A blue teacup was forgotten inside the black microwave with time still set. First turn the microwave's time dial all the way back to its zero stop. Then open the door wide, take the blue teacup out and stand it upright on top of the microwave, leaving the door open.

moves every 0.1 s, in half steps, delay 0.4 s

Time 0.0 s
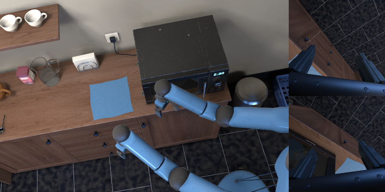C564 R486872408500600500441500419094e557837380 L441870354500600500441500420094e502837309

hold
R504504507504504502500 L503500508504504502500
R510514520513510506495 L505502523510508505494
R522526538524518511500 L511504547520516509500
R533532557535524518494 L518506574527524514495
R547530567543528520500 L526502590535530518500
R558520570545530524496 L534496596539532521496
R566506567546530525500 L539488596542532521500
R576492561549530526496 L545482595543530520494
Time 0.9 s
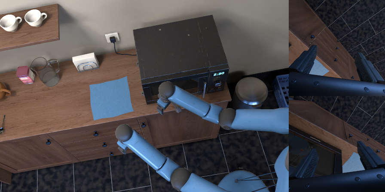C564 R489876415494599513433506426086e561843379 L442871362496599511433505426083e504839309

R585474553549526526500 L550472591543530520500
R592460546549524526497 L556464585546528521495
R599446537551522525500 L563454578546526521500
R604434527550520523497 L569446572548524520495
R605426517547518522500 L574438565549522521500
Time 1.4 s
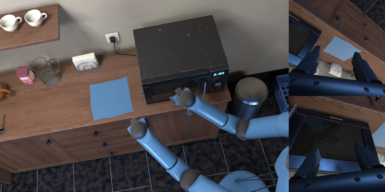C564 R507878432483581556413514453078e581862371 L452869388487586548413514452073e513847309

R604420508543514520497 L577430556550520520494
R599416500542512518500 L580422544551518518500
R596414492539512518497 L581418532551516518495
R592412485538508516500 L578416519550512516500
R589412480536508513500 L575414507548510512500
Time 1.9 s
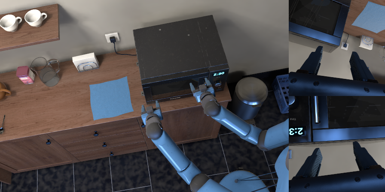C564 R534862440481544588404509475069e607873360 L470854408488554583403510479057e524857306

R574426482530506510500 L563428498541506510500
R552446484521504508500 L542450495530504507500
R528470492514502503500 L522472498517502504500
R508490497 L507490500507502500497
L498500501502502499497
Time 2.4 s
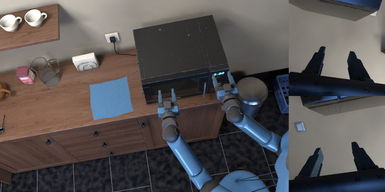C564 R559838437485509598401501485066e628876351 L491832414494511599400502493052e535864300

R498500501 L497502499500500500500
L500498500500500500497
L502498499
hold
hold
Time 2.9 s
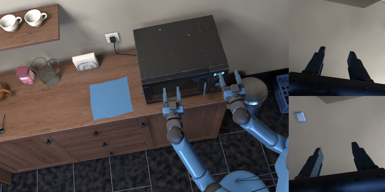C564 R565833435486500599401500486066e634875348 L496827414495500600400500495050e539866298

hold
hold
R500502500 L500502500
R500508500e498508501 L500508500e500508500
R502516499e498520501 L502516499e500518500
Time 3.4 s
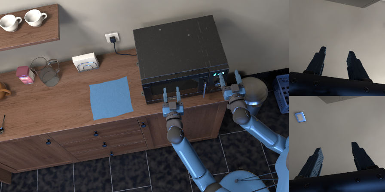C564 R565833435486500599401500486066e634875348 L496827414495500600400500495049e539866298

R500526500e498528501 L502526499e500528500
R500534500e498536501 L500534500e500534500
R500540500e500540500 L498542501e500540500
R500548500e503542498 L498548501e502542499
R500552500e505540497 L500550500e502544496
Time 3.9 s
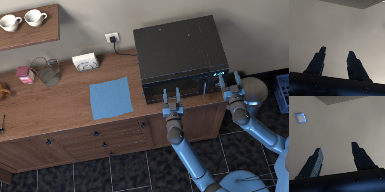C564 R565836435486500599401500486066e634877348 L496830414495500600400500495049e539868298

R502546499e502542499 L502544499e502542499
R502542499e500542500 L502542499e502542499
R499540498e498542501 L502542499e502542499
R500542500e498542501 L500542500e502542499
R500542500e500542500 L500540500e500542500
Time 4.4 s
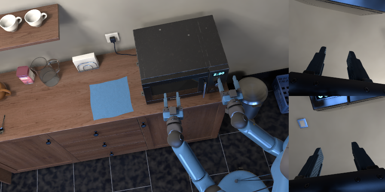C564 R565848435486500599401500486066e635888347 L496842414495500600400500495049e539879298

R500540500e498542501 L500540500e500542500
R500540500e498542501 L500540500e500542500
R500542500e500542500 L500542500e500542500
R500542500e500542500 L500540500e500542500
R500542500e500542500 L500542500e502542499
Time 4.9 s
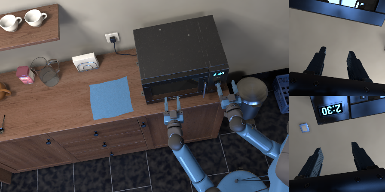C564 R565860435486500599401500486066e635899347 L496854414495500600400500495049e539891298

R500540500e498542501 L500540500e500542500
R502540499e498542501 L500540500e500542500
R502540499e500542500 L500540500e500542500
R500542500e500542500 L502542499e502542499
R500542500e498542501 L502542499e502542499
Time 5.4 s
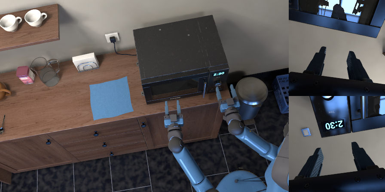C564 R565872435486500599401501486066e635911347 L496866414495500600400500495049e539902298

R500540500e498542501 L500540500e500542500
R500540500e498542501 L500540500e500542500
R500542500e500542500 L499542498e500542500
R500540500e498542501 L499542498e500542500
R500540500e500542500 L500542500e500542500
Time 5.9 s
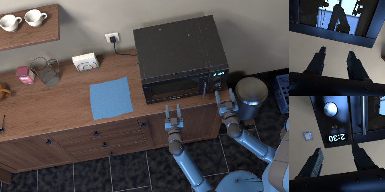C564 R565883435486500599401501486066e635922347 L496877414495500600400500495049e539914298

R502542499e500542500 L500540500e500542500
R502540499e498542501 L500538500e501542502
R499532498e493542504 L500532500e498540504
R499524498e492536505 L500524500e498534504
R500516500e497522502 L500516500e499520503
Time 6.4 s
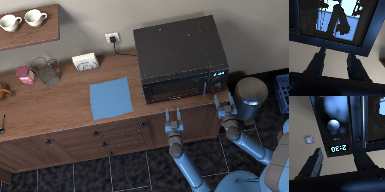C564 R565894435486500599401500486066e635934347 L496889414495500600400500495049e539925298

Re498508501
hold
L502500499
hold
hold
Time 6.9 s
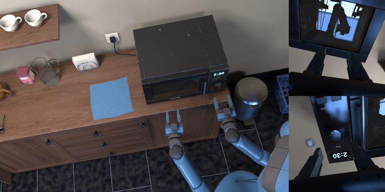C564 R565901435486500599401501486066e634944348 L495896414495500600400500495049e538935298

R499502513
R498504527501500502496
R495506545
R492508562
R490508567
R491506565
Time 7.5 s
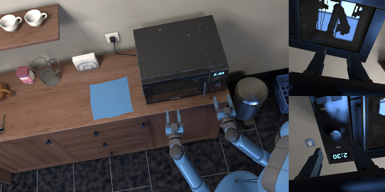C564 R565902437486500599401500486066e634944348 L496896414495500600400500495049e539935298

R492504555500500500497
R494502544
R496500528498498501497
R498500515
R500498507500500500497
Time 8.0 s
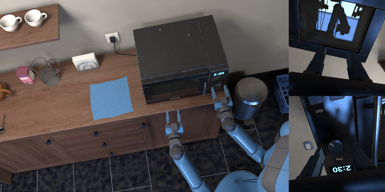C564 R562903454486499599401500486059e625945352 L496896414495500600400500495049e539935298

hold
R500500500500500500497
hold
R500500500500500500497
hold
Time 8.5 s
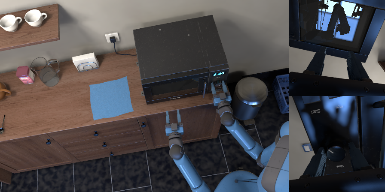C564 R562904459485500599401500485053e622944356 L496896414495500600400500495049e539935298

R500500500500500500497
hold
R499500498500500500497
hold
R499498498500500500497
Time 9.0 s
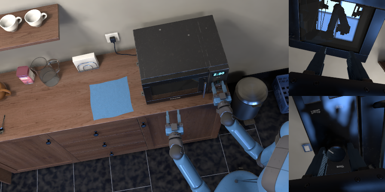C564 R562904460485500599401500485044e622944356 L496896414495500600400500495049e539935298

hold
hold
R497498499501500497500
R497498499502500485500
R497498499506500468500
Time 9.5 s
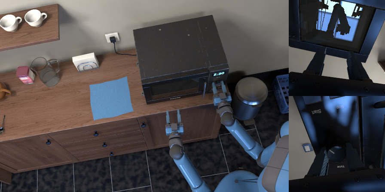C564 R562904460486500599401500486041e622944356 L496896414495500600400500495049e539935298

R496498498509500443500
R496498498511498423500
R496498498512498414500
R496498498515500411500
R496500498514500409500
R494500499514498409500
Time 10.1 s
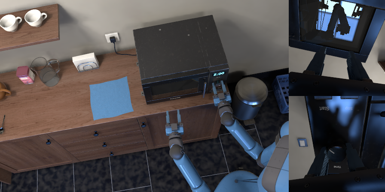C564 R562904460486500599404525487041e622944356 L496896414495500600400500495049e539935298

R494500499514498409500
R494500499512498410500
R494502499511500408500
R494502499513498407500
R494502499511498408500
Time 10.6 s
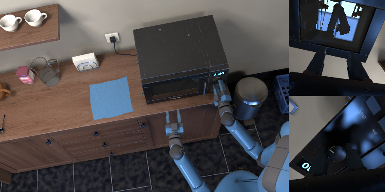C564 R562904460486500599454588494041e622944356 L496896414495500600400500495049e539935298

R496502498511498413497
R494502499511498423500
R497502499509500435500
R497502499507500446500
R497502499506498456500
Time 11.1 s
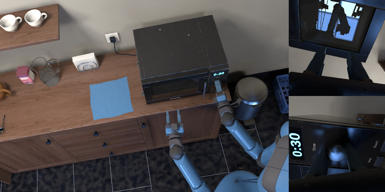C564 R562903460486500599536593505041e621944356 L496896414495500600400500495049e539935298

R497502499504498469500
R497502499502500480500
R497502499500500488500
hold
hold
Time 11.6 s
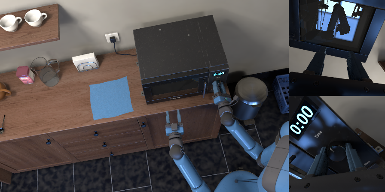C564 R562903459486499599581558512041e622944356 L496896414495500600400500495049e539935298

R497500499501500497519
hold
hold
hold
hold
hold
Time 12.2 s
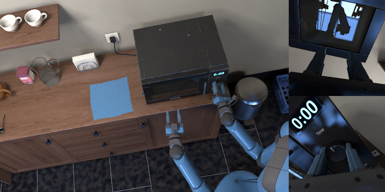C564 R562904459486500599586550512041e621944356 L496896414495500600400500495049e539935298

R503498498 L503500501
R504498491 L516500507
R503500479500500500504 L535502514500502500500
R508500464 L560504524500504500500
R514500458501498494506 L582506533500506500497
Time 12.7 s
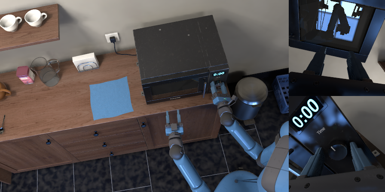C564 R561904459486500599586549512060e621944356 L496896414495500600400500495049e539935298

R521500466503498486500 L595506539500508500500
R527502479503498479500 L599506542500508500500
R531502493505498473500 L602506542500508500500
R533502500506496468503 L599508544500510500500
R534504502505496466500 L587506549500508500500
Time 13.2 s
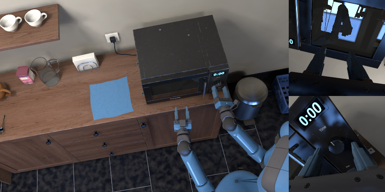C564 R564904451485500599588546513066e626945352 L511897420499500600400500499049e543936299

R536502501506496468500 L570504555500506500496
R533502500505496471500 L546502566
R529502501506498472500 L526502571500502500494
R522502501505498478500 L512500568
R514500500503498486500 L504500559498500501496
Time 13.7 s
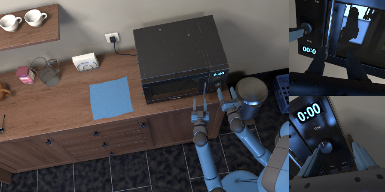C564 R572904450482500598596523517069e633944345 L534899432505500600400500505046e551935304

R507500500500500493500 L501498539
R503500501 L500498523
L499500510
hold
hold
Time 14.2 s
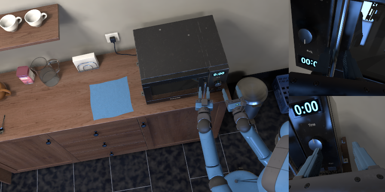C564 R579905450480500598598499520069e637943339 L542899451507500600400500507032e552927317

L499500498500500500468
hold
hold
hold
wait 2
R497500499 L493500500
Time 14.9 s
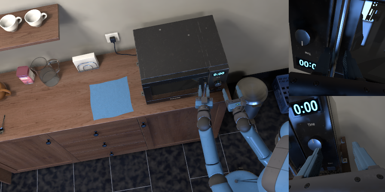C564 R579905450480500598598499520069e636943339 L542899453507500600400500507025e551925320

hold
hold
hold
R497500499 L491500501
hold
